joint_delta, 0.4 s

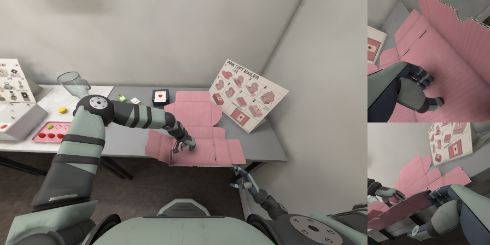R joints 35 74 49 109 -75 -23 -36, 282 -234 836, 25 97 -4, 97 -25 -7, 66, tips 13 0 105, 18 78 105, 3 79 105, -11 79 102. L joints 102 10 54 96 32 -5 -83, 432 -16 821, -4 24 -97, -16 96 24, 35, tips 12 -16 104, 18 -63 105, 3 -64 105, -10 -64 103. Torso joints 727. Base. Head 0 52. Camera 125 -2 1453, 62 0 -79, 0 -100 0

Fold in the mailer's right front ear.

R612477536474625465479458t502534495i500480499m500488499r500492500 L493492494491504502500509t500500500i500484500m500500500r500500500 B500500500
